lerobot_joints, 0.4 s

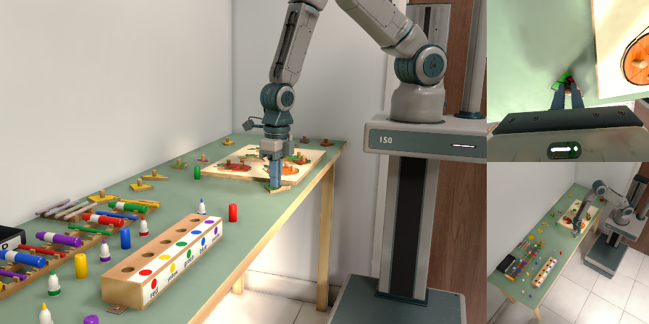R joints 51 46 8 114 -17 21 65, 385 -318 24, 0 0 -100, -100 8 0, 11. Torso joints 535. Base. Camera 1512 69 369, -89 -38 -24, -39 92 1
{"j1.pos": 51.0, "j2.pos": 46.1, "j3.pos": 8.1, "j4.pos": 114.2, "j5.pos": -17.0, "j6.pos": 20.8, "j7.pos": 65.1, "grip.pos": 10, "t1.pos": 535.0, "forward.pos": 0.0, "left.pos": 0.0, "turn_left.pos": 0.0}

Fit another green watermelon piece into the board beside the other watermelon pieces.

{"j1.pos": 51.4, "j2.pos": 44.3, "j3.pos": 8.5, "j4.pos": 114.7, "j5.pos": -16.3, "j6.pos": 22.0, "j7.pos": 65.0, "grip.pos": 0, "t1.pos": 535.1, "forward.pos": 0.1, "left.pos": 0.0, "turn_left.pos": 0.0}
